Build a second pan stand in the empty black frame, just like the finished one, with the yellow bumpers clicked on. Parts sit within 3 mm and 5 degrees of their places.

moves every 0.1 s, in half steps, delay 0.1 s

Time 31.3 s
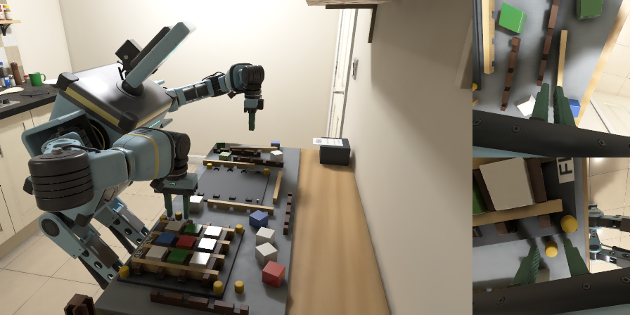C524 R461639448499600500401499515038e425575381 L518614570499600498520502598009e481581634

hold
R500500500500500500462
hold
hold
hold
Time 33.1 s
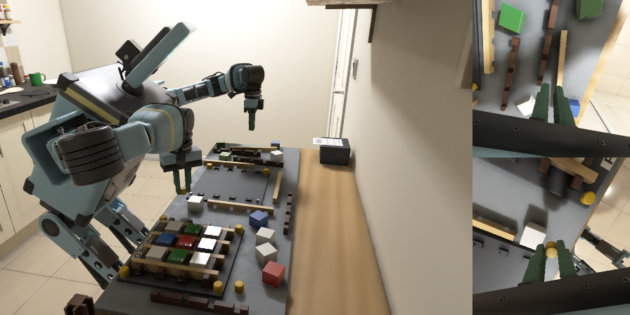C524 R464627463500600499411500454019e436566390 L518614570499600498520502598009e481581634

R512504558502438500500e551496546
R511514551502440498500
R509524543500444498500
R507526529500458500500
R504524515500474500500
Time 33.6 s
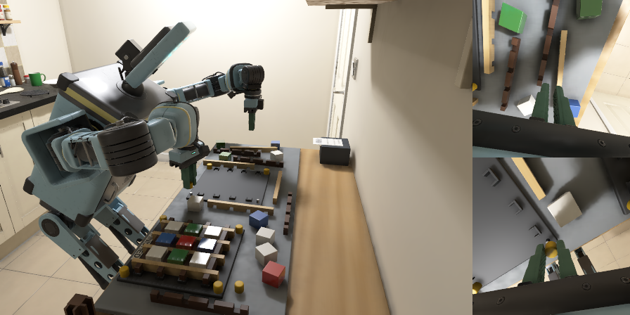C524 R467630476501600499448500414019e449567401 L518614570499600498520502598009e481581634

R502514504
hold
R498500500500500500500
hold
hold
R500502500
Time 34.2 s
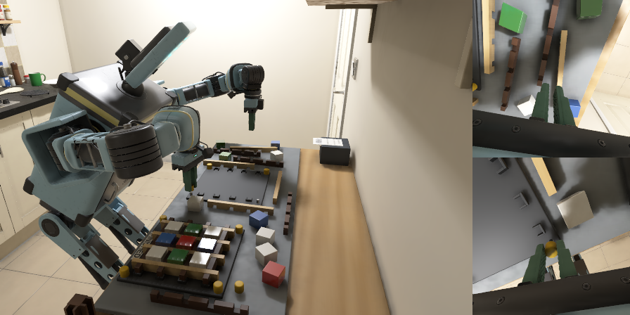C524 R467633477501600500455500411019e452570402 L518614570499600498520502598009e481581634

R500506500500500502500
R500510500
R500510500
R500510500
R500510500
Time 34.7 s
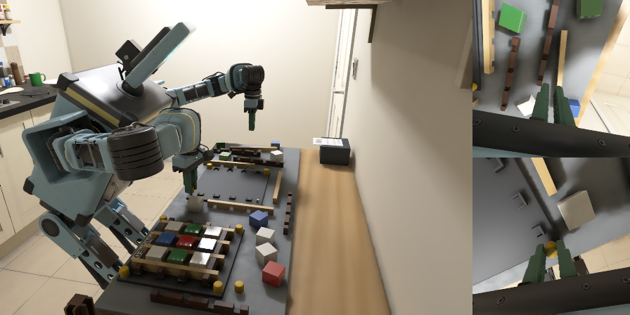C524 R467634477500600499455499411019e452571403 L518614570499600498520502598009e481581634

R500510500
R500510500
R500510500
R500510500
R500512500
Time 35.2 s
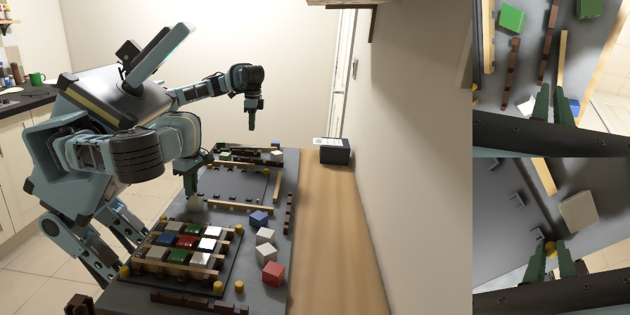C524 R467637477500600499455499411019e453572403 L518614570499600498520502598009e481581634

R500512500
R500516500
R500500500
hold
hold
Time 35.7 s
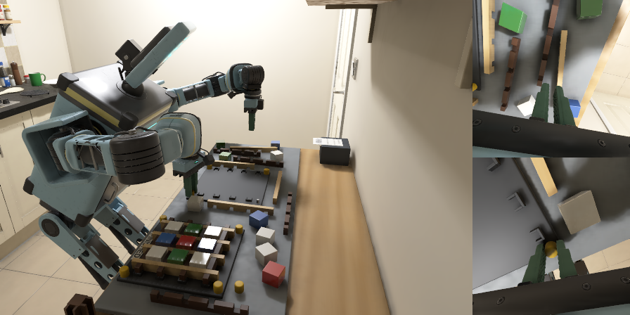C524 R467638477499600499455499411019e453573403 L518614570499600498520502598009e481581634

hold
hold
hold
R500496500
R500494500
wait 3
R500498500500500500510
hold
R498488500
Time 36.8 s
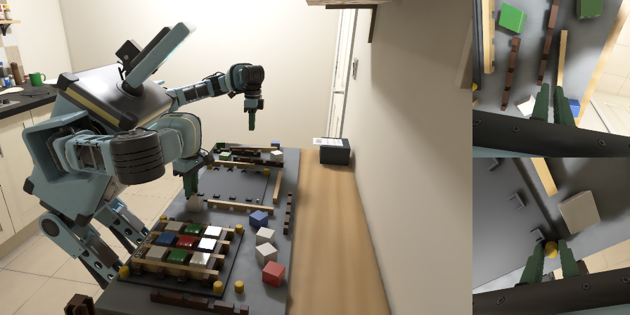C524 R467637477500600499455499411029e453573403 L518614570499600498520502598009e481581634

R500474498
R503462490
R509458477500502500500
R519470450500504500500
R531486421500506500500e445508446
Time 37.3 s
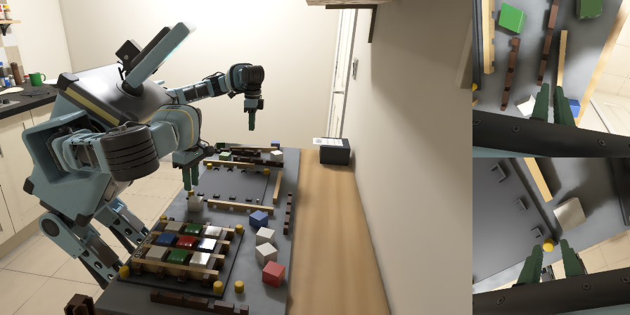C524 R469629474500600499454499411029e450570401 L518614570499600498520502598009e481581634

R537498399500506500500e434512441
R542500390500506498504
R542500388500506498500
R542502388500506500508
R544500388498508500500
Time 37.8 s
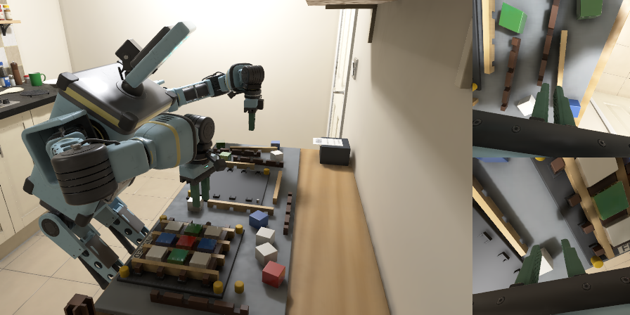C524 R479628446500600500449500414037e433574386 L518614570499600498520502598009e481581634

R544500386498508500500e462512480
R544500386498506500500e467506484
R544500388498506500500e473506487
R544500388498506498500e483504492
R544500388500506498500
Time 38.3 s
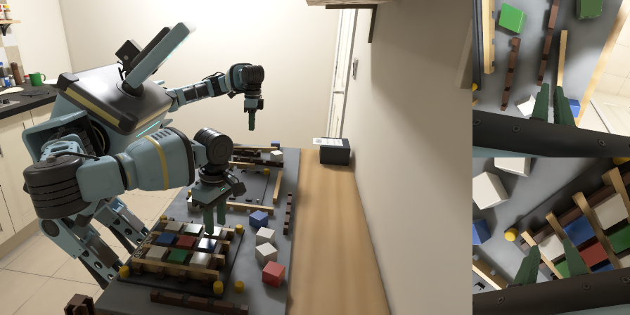C524 R491628415500600500444500417037e423578380 L518614570499600498520502598009e481581634

R544500388500506500500
R544502390498506500500
R541502400498506498500
R535500415498506498500
R524500444498506500500
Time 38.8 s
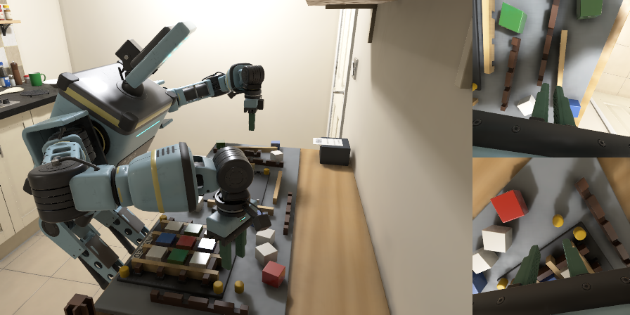C524 R502629384500600500439500421037e426579381 L518614570499600498520502598009e481581634

R513500471
R507500491
R502502498
hold
hold
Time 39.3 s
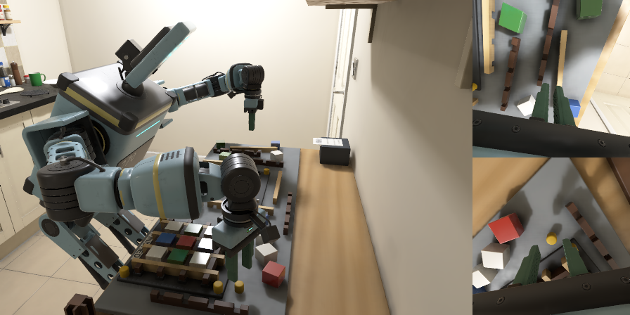C524 R504629381500600500438500422037e427580382 L518614570499600498520502598009e481581634

hold
R500516500
R500534500
R500544500
R500542500
R500532500e498502498
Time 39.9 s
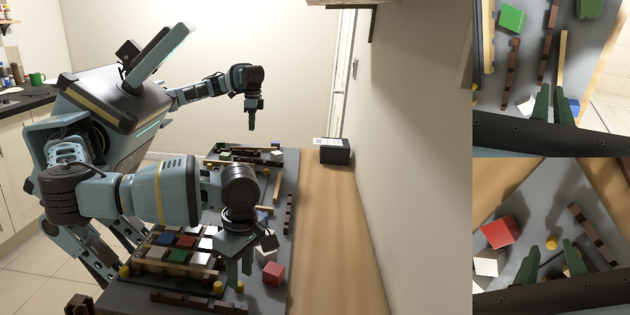C524 R504635381500600500438500422037e427582381 L518614570499600498520502598009e481581634

R500520500
hold
hold
R500500500500500500463
hold
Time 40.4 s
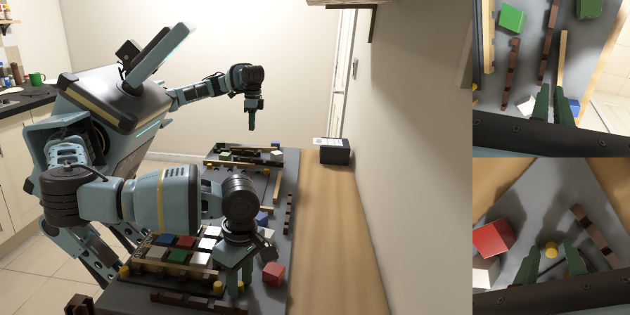C524 R504640381500600500438500422037e427583381 L518614570499600498520502598009e481581634

hold
hold
hold
hold
R501486506
R502468516
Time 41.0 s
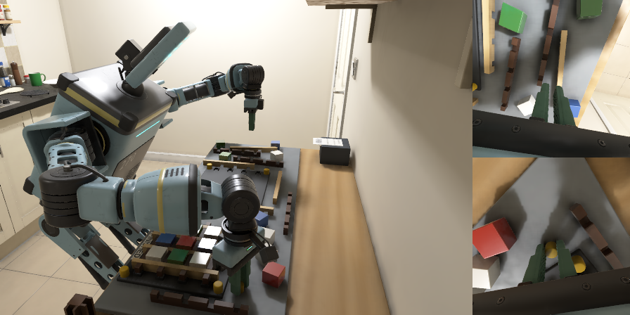C524 R504640381500600500438500422018e427583381 L518614570499600498520502598009e481581634

R507452543
R513446570500502500500
R518454594
R520468611
R522486619
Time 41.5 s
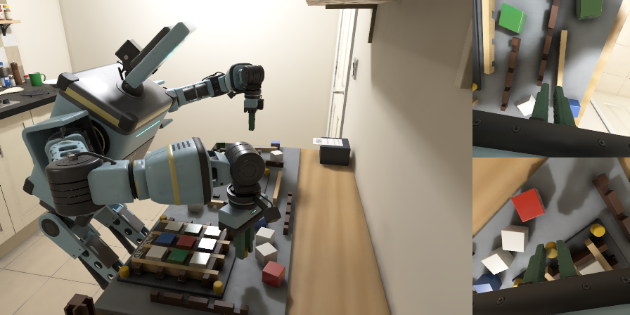C524 R507628398500600499437500422018e431578383 L518614570499600498520502598009e481581634

R522496619502502500500e545486531
R522502619502504500500
R522500619
R522500619500502500500
R522500619
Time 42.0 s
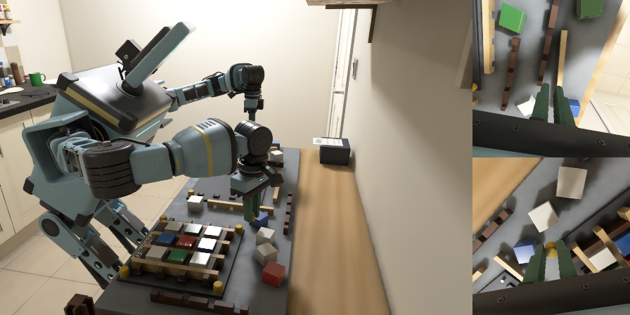C524 R513627430500600499435500424018e443575393 L518614570499600498520502598009e481581634

R522500619500502500500e558486562
R522502615502502500500
R519512605502502500500
R515526588
R512526558500502500500
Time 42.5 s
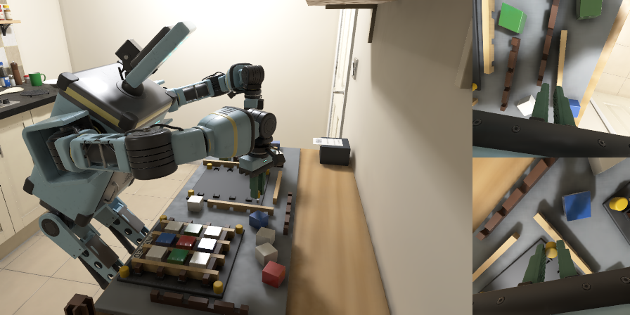C524 R519629462500600499434499425018e460574412 L518614570499600498520502598009e481581634

R507522529
R503514510
hold
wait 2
R498502498
R498504498
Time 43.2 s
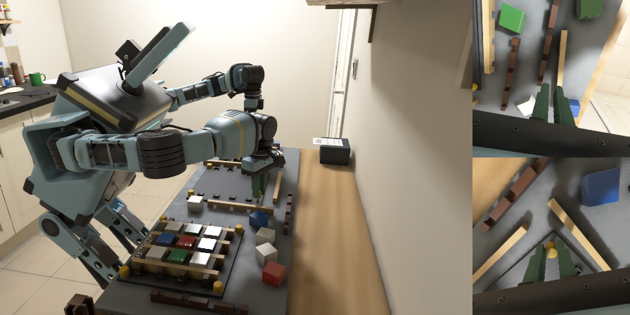C524 R520632466500600499434500425018e462576415 L518614570499600498520502598009e481581634

R500508498
R500510498
R500510500
R500510500
R500510500
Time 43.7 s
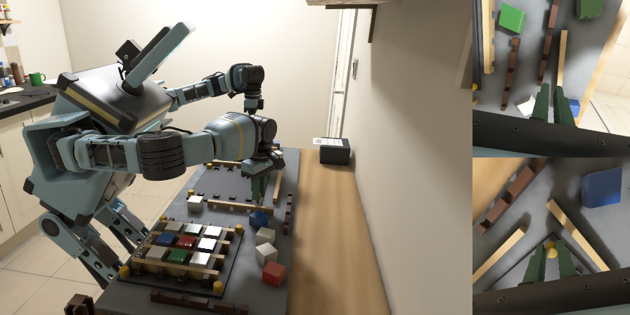C524 R519635466500600499434499425018e462577414 L518614570499600498520502598009e481581634

R500512500
R500510500
R500510500
R500510500
R500512500
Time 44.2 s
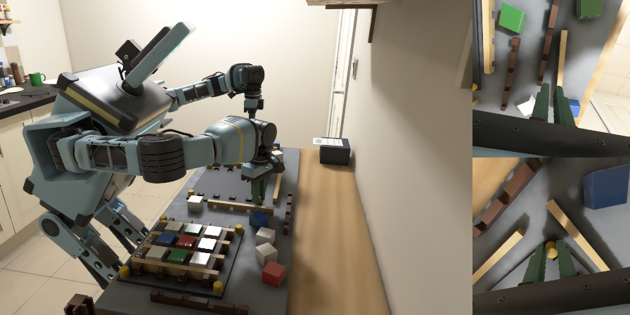C524 R519637466500600499434499425018e463578414 L518614570499600498520502598009e481581634

R500514500
R500518500
R500524500
R500502500
hold
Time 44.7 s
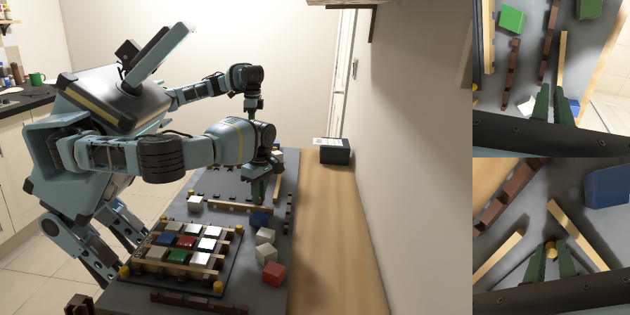C524 R519638466500600499434500425018e463579414 L518614570499600498520502598009e481581634

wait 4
R500498498
R500496498
hold
hold
hold
R500496498498500500511
